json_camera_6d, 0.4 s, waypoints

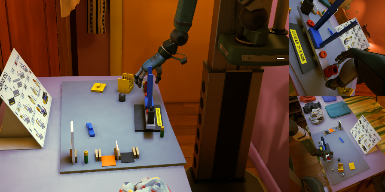R 17 -58 1788, -14 77 62, -91 15 -40, 69, tips 15 5 124, 24 89 125, 7 89 125. Base. Camera 885, 4 -89 -46
{"arm": {"position": [0.017, -0.058, 1.788], "rotation": [0.398, 0.622, -0.674, -0.906, 0.152, -0.395], "gripper": 0.069, "thumb": [0.015, 0.005, 0.124], "index": [0.024, 0.089, 0.125], "middle": [0.007, 0.089, 0.125]}, "base": [0.000, 0.000, 0.000]}

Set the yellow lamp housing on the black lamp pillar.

{"arm": {"position": [-0.001, -0.087, 1.800], "rotation": [0.264, 0.587, -0.766, -0.959, 0.076, -0.272], "gripper": 0.069, "thumb": [0.015, 0.004, 0.124], "index": [0.024, 0.089, 0.125], "middle": [0.007, 0.089, 0.125]}, "base": [0.000, 0.000, 0.000]}
